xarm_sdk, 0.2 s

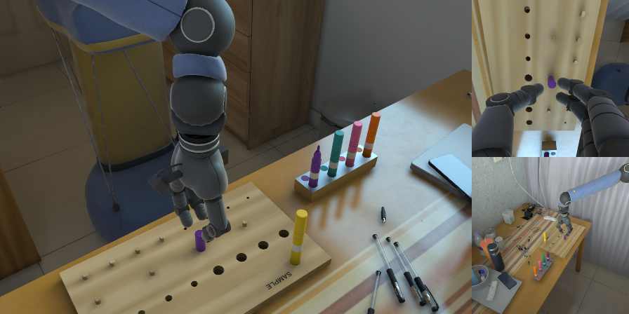R 886 -222 93, -5 -1 -100, -100 -4 5, 23, tips 0 -24 177, 15 22 178, -15 22 178. Base. Camera 1369 -462 686, -65 42 -64, 54 84 0
arm.set_servo_cartesian([886.2, -222.2, 93.4, 176.9, -0.2, -87.7])
arm.set_gripper_position(130)
arm.move_thumb(0.0, -23.8, 176.8)
arm.move_index(15.2, 22.0, 178.2)
arm.move_middle(-15.2, 21.9, 178.2)
base.move(0.0, 0.0, 0.0)

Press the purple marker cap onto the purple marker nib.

arm.set_servo_cartesian([886.0, -221.9, 90.0, 177.0, -0.3, -87.7])
arm.set_gripper_position(134)
arm.move_thumb(0.0, -24.5, 176.7)
arm.move_index(15.2, 22.6, 178.4)
arm.move_middle(-15.2, 22.2, 178.3)
